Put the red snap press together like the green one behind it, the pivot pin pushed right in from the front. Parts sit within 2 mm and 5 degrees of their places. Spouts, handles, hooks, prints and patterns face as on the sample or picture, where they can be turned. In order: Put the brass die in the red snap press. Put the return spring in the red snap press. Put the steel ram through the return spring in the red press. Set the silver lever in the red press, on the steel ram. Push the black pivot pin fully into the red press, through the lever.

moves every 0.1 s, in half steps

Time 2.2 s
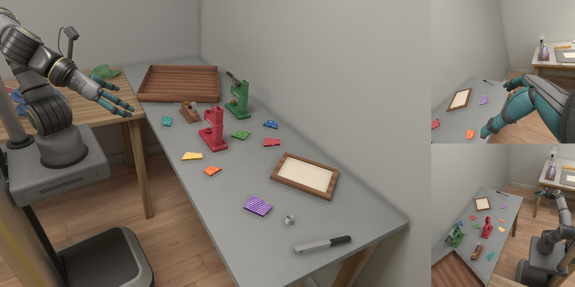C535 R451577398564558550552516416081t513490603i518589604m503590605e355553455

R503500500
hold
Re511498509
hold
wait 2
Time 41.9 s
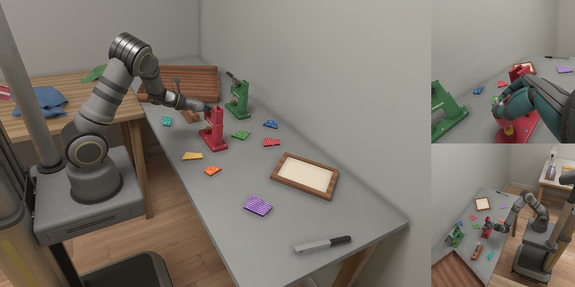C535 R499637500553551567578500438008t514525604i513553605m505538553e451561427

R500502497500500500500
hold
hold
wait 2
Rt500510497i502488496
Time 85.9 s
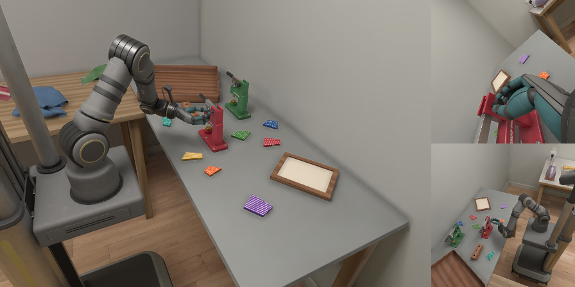C535 R498631480591500542539532414010t513527604i519549605m504549604e448564435

R523500509
R523500509
R523500509
R520500509
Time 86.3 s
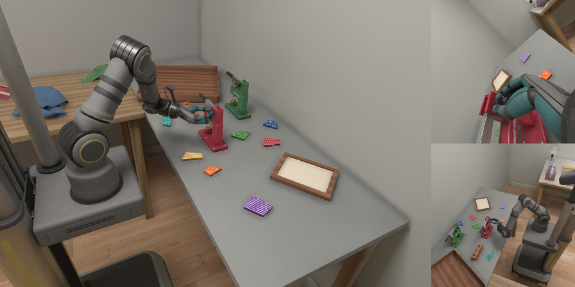C535 R500631480591500542539532414010t513527604i519549605m504549604e449564436

R518500507
Rt501518494
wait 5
R507500502t500509498i500496499m500495498
R506500500t500501500i500499500m500499500
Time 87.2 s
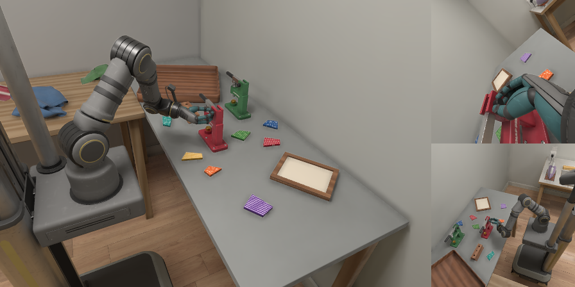C535 R501631481591500542540532414010t513526604i520549605m504549604e449565436

R503500500t500499500i500501500m500501500
Rt500499500i499502500m500502500
Rt500498500i500502500m500503500
R503498500t500497500i500503500m500503500
R494498494t500491500i500510500m500509501
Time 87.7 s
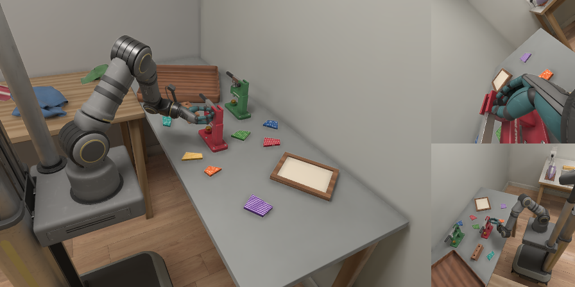C535 R501631481591500542540532414015t513524604i519552605m504552604e449565436

R482496490t500483500i500515500m500514501
R466494483t500483499i500513500m501513500
R454488478t500492500
R445480472t500499500m501504500
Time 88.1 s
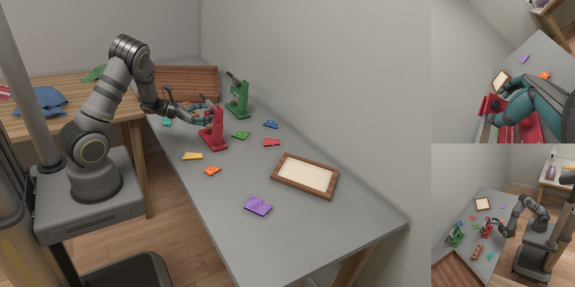C535 R498631479591500542540532414046t513508604i520567605m505566605e447563435

R440472469
R437466467t500502500
R438464468
R449470474
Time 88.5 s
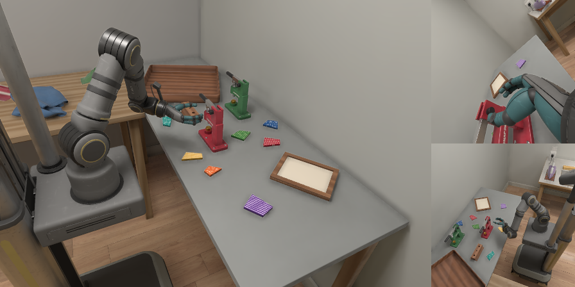C535 R488626475591501542540532414045t513510604i520568605m506568605e442558432

R462476478
hold
R490492493
hold
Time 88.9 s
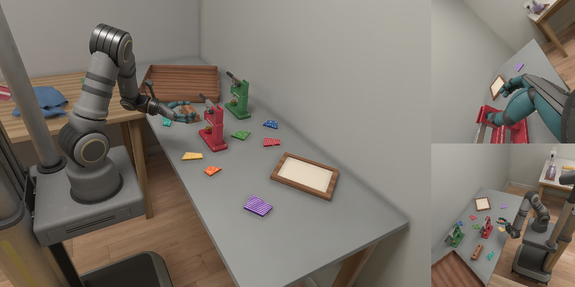C535 R484623472591500542540532414045t513510604i520568605m506568605e439556429

hold
hold
hold
hold
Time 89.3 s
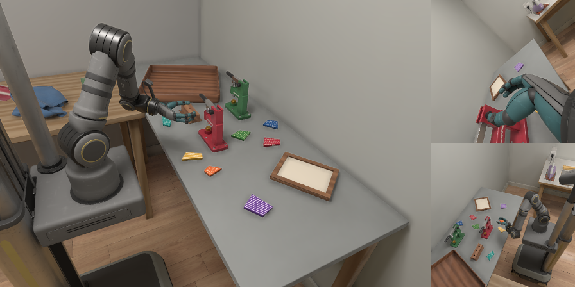C535 R483623472591500542540532414045t513510604i520568605m506568605e439556429

hold
hold
hold
hold
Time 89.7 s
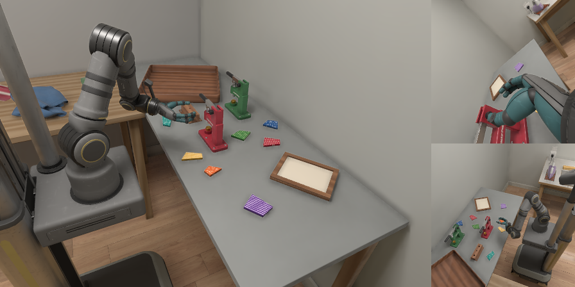C535 R483623472591500542540532414045t513510604i520568605m506568605e439556429

done
